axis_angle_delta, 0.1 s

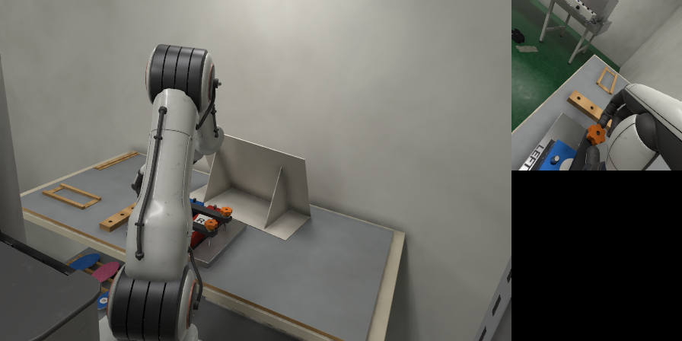R 499 359 87, 1 3 -100, -5 100 3, 21, tips 24 37 155, 24 96 156, 9 62 105, -14 57 94, -30 56 85. Base. Camera -322 -315 683, 84 37 -39, 45 -89 11

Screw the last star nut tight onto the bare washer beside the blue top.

position: -0.7 0.0 0.1; rotation: 0.84 -0.52 -0.17 0.2; gripper: 2.2; thumb: 0.0 0.0 0.0; index: 0.0 0.1 0.0; middle: 0.0 0.0 0.0; ring: 0.0 0.1 -0.1; little: 0.0 0.0 0.0
